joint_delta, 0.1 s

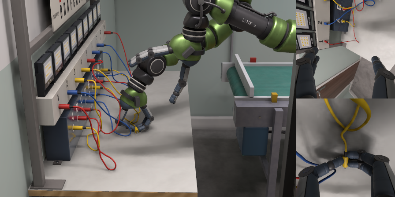R joints -31 4 72 -2 -38 -169, 462 22 -1, -6 6 -100, -92 -40 3, 5, tips 0 -12 126, 12 10 129, -12 10 129. L joints 6 -25 140 0 -109 0, 389 252 260, 71 7 -70, -70 -7 -71, 126, tips 0 75 145, 12 -74 147, -12 -74 147. Torso joints 733. Base. Camera 336 1356 645, 6 -93 -37, -100 -6 -2

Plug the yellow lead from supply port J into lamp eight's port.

R493478542468474554495t500512494i500489495m500490494 L500500501500499500500i500500500m500500500 B500500500
